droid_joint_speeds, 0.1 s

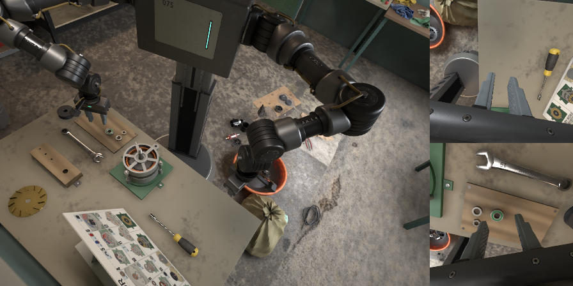R joints 88 37 -126 133 -62 -26 -10, 335 -266 131, 0 0 -100, 16 -99 0, 43. L joints 101 45 -116 111 -70 1 37, 480 320 231, 0 -1 -100, 88 -48 1, 22. Torso joints 885. Base. Camera 858 215 973, -58 -1 -81, -27 95 18

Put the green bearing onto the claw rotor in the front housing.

[-0.56, -0.05, 0.08, -0.18, 0.03, -0.43, -0.12, 0.61, 0.01, 0.00, 0.00, 0.01, 0.00, 0.00, 0.01, 0.80, -0.002, 0.000, 0.000, 0.00]
